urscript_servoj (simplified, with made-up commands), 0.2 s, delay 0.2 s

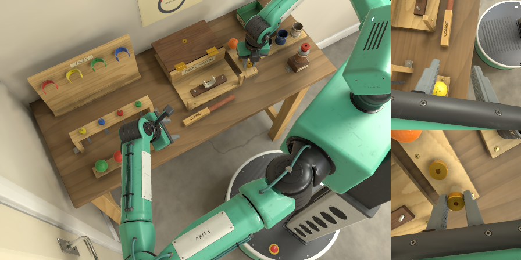R joints 89 43 -113 121 -104 70 -59, 455 -170 51, 0 0 -100, -65 -76 0, 25. L joints 73 74 -82 119 111 -64 104, 462 266 163, -5 -57 -82, -93 33 -18, 50. Torso joints 662. Base. Camera 101 572 1261, 25 -30 -92, -76 -65 0
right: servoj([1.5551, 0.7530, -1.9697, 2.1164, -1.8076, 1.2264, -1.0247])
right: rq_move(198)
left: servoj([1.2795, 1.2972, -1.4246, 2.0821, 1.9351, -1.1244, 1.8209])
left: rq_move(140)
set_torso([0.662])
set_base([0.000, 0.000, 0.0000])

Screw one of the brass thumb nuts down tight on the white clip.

right: servoj([1.6138, 0.5950, -1.9032, 2.0255, -1.6803, 1.2763, -0.9923])
right: rq_move(212)
left: servoj([1.2889, 1.2967, -1.4410, 2.0810, 1.9349, -1.1175, 1.8178])
set_torso([0.664])
set_base([0.000, 0.000, -0.0002])
